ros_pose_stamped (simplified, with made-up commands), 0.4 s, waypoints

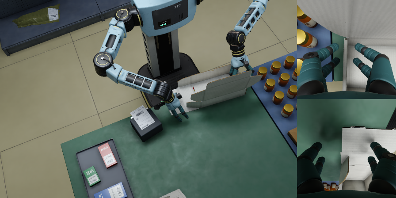R 524 -148 813, 6 33 -94, -100 8 -3, 102, tips 19 -59 131, 19 58 131, -19 59 131, -19 -60 131. L 540 194 869, 56 -5 -82, -10 -99 -1, 32, tips 18 25 131, 19 -23 130, -19 -23 130, -19 23 130. Base. Camera 1303 -438 2368, -50 9 -86, 37 92 -12
right_pose: {position: {x: 0.5242, y: -0.1476, z: 0.8134}, orientation: {x: -0.671, y: 0.723, z: 0.102, w: 0.133}}
right_gripper: {position: 0.1017}
right_thumb: {thumb_x: 0.0189, thumb_y: -0.0594, thumb_z: 0.1307}
right_index: {index_x: 0.0186, index_y: 0.0585, index_z: 0.1315}
right_middle: {middle_x: -0.0186, middle_y: 0.0589, middle_z: 0.1310}
right_ring: {ring_x: -0.0186, ring_y: -0.0598, ring_z: 0.1309}
left_pose: {position: {x: 0.5404, y: 0.1943, z: 0.8687}, orientation: {x: 0.954, y: -0.050, z: 0.296, w: 0.011}}
left_gripper: {position: 0.0320}
left_thumb: {thumb_x: 0.0184, thumb_y: 0.0248, thumb_z: 0.1306}
left_index: {index_x: 0.0186, index_y: -0.0235, index_z: 0.1304}
left_middle: {middle_x: -0.0186, middle_y: -0.0233, middle_z: 0.1304}
left_ring: {ring_x: -0.0186, ring_y: 0.0233, ring_z: 0.1296}
base: {forward: 0.0000, left: 0.0000, turn_left: 0.000}

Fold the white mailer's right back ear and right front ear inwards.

right_pose: {position: {x: 0.5245, y: -0.1476, z: 0.8130}, orientation: {x: -0.671, y: 0.723, z: 0.103, w: 0.132}}
right_gripper: {position: 0.1019}
right_thumb: {thumb_x: 0.0189, thumb_y: -0.0596, thumb_z: 0.1307}
right_index: {index_x: 0.0186, index_y: 0.0589, index_z: 0.1317}
right_middle: {middle_x: -0.0186, middle_y: 0.0582, middle_z: 0.1315}
right_ring: {ring_x: -0.0186, ring_y: -0.0597, ring_z: 0.1310}
left_pose: {position: {x: 0.5170, y: 0.1350, z: 0.9020}, orientation: {x: 0.974, y: -0.056, z: 0.221, w: 0.009}}
left_gripper: {position: 0.0347}
left_thumb: {thumb_x: 0.0184, thumb_y: 0.0262, thumb_z: 0.1307}
left_index: {index_x: 0.0186, index_y: -0.0260, index_z: 0.1305}
left_middle: {middle_x: -0.0186, middle_y: -0.0256, middle_z: 0.1299}
left_ring: {ring_x: -0.0186, ring_y: 0.0251, ring_z: 0.1310}
base: {forward: 0.0001, left: -0.0001, turn_left: 0.000}
